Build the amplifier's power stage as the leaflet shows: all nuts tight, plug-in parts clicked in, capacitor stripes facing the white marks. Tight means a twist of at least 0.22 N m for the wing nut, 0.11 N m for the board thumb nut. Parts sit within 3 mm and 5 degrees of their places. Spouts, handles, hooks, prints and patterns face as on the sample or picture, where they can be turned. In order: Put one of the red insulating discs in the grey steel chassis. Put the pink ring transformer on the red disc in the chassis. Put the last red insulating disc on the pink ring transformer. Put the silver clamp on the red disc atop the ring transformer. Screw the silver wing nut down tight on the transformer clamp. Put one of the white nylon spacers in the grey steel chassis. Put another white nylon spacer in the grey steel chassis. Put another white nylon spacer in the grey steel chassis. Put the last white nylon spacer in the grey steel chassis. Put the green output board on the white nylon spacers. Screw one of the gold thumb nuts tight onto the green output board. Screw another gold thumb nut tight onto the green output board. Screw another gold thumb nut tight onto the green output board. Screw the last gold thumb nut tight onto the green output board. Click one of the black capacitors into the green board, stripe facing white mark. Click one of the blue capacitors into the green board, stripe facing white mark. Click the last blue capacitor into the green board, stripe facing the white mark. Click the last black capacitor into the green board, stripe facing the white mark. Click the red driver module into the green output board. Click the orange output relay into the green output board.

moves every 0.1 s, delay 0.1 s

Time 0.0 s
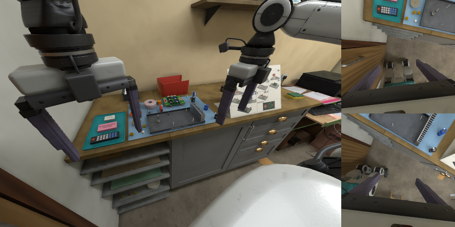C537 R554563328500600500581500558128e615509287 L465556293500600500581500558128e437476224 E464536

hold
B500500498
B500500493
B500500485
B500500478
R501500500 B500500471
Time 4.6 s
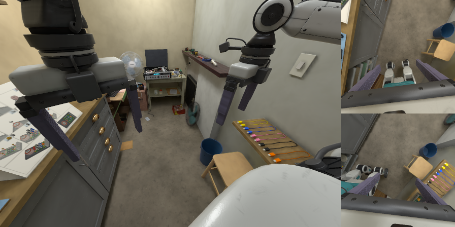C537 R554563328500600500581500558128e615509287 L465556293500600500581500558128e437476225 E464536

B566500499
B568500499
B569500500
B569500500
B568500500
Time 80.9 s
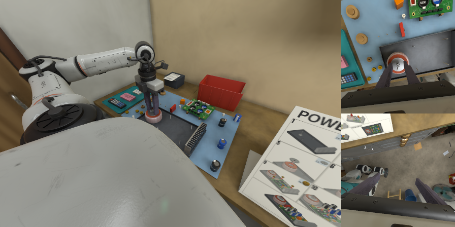C543 R598560166500600500553500415128e553507107 L479595356500600501581500442040e409538330 E558542

L500501500500445500500e500501501
L500500500500445500500
L500500500500445500500
L500500499500445500500
L500500500500445499500e500501500
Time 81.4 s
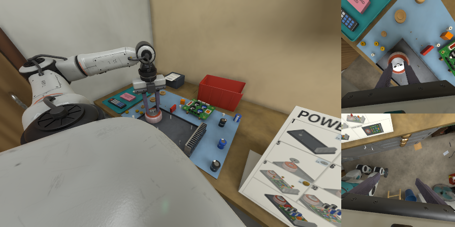C543 R598560166500600500553500415128e553507107 L479596356499600501595501532040e409538330 E558542

L500500500500446499500
L500500500500445500500
L500500500500445500500
L500500500500445500500e499501500
L500500500500445500500
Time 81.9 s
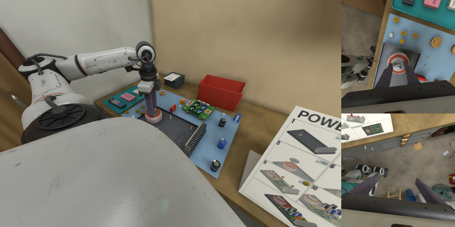C543 R598560166500600500553500415128e553507107 L479596356499600500510500599040e409537330 E558542

L500500500500445500500
L500500500500445500500
L500500500500445500500e499502500
L500500500500445500500
L500500500500446500500
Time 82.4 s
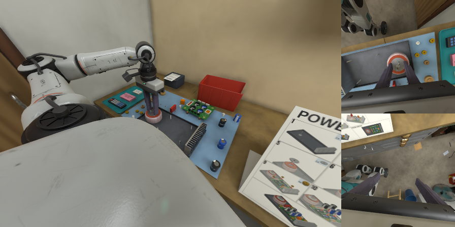C543 R598560166500600500553500415128e553507107 L479596356500600499419500558040e409537330 E558542

L500500499500446500500
L500500500500445500500e500501500
L500500500500445500500
L500500500500445500500
L500500500500445500500
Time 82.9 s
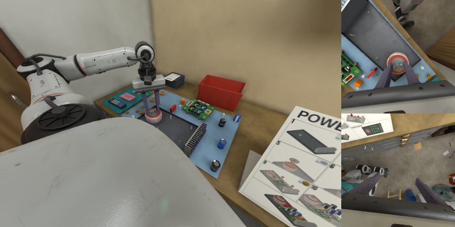C543 R598560166500600500553500415128e553507107 L479596356501600499409500460040e408537330 E558542

L500500500500445500500e500501500
L500500500500445500500
L500500500500445500500
L500500500500457500500
L500500500500480500500
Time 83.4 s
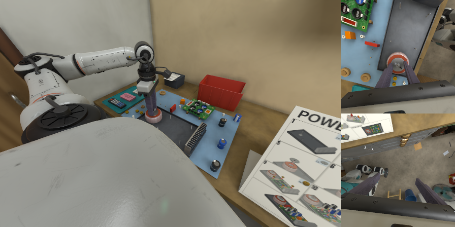C543 R598560166500600500553500415128e553507107 L479596356501600500489500401040e408536329 E558542

hold
hold
L500500500500500500460
hold
hold
hold
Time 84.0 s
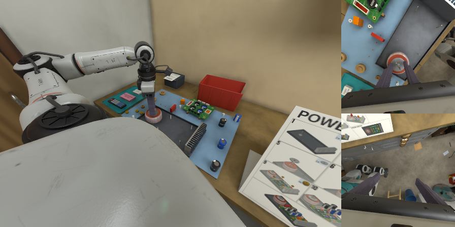C543 R598560166500600500553500415128e553507107 L479596356501600501507500400040e408536329 E558542

hold
hold
hold
hold
L500500500500512500500
L500500500500533501500e501504502
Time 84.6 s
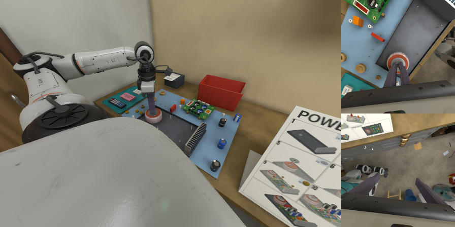C543 R598560166500600500553500415128e553507107 L479596356501600501505501400011e408536329 E558542

L500500500500548501500
L500500500500552500500
L500500500500552500500
L500500500500552500500
L500500499500553500500e501502501
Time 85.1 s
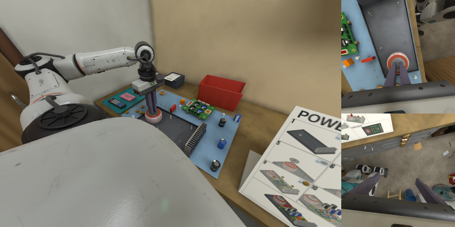C543 R598560166500600500553500415128e553507107 L479596356501600500425500434011e408536330 E558542

L500500499500553500500
L500500499500553500500
L500500499500552500500e501501501
L500500500500552500500
L500500500500553500500
